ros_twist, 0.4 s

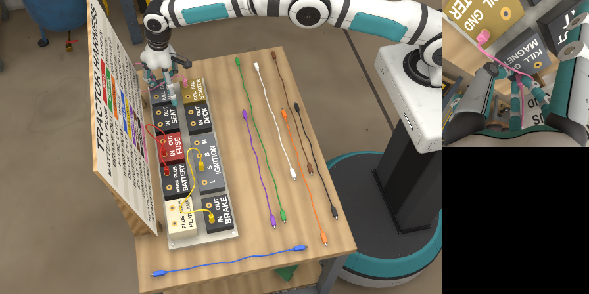R 799 -250 88, 15 0 -99, 99 0 15, 20, tips 0 -18 146, 112 -36 130, 11 14 147, -11 14 147, -113 -36 129. Base. Camera 731 747 1171, -6 -55 -84, -98 18 -5

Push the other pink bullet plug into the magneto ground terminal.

twist: {linear: {x: 0.000, y: 0.000, z: 0.021}, angular: {x: 0.00, y: 0.00, z: 0.00}}
gripper: {position: 0.006}
thumb: {thumb_x: 0.000, thumb_y: 0.000, thumb_z: 0.000}
index: {index_x: 0.000, index_y: 0.000, index_z: 0.000}
middle: {middle_x: 0.000, middle_y: 0.000, middle_z: 0.000}
ring: {ring_x: 0.000, ring_y: 0.000, ring_z: 0.000}
little: {little_x: 0.000, little_y: 0.000, little_z: 0.000}
cmd_vel: {linear: {x: 0.000, y: 0.000}, angular: {z: 0.000}}
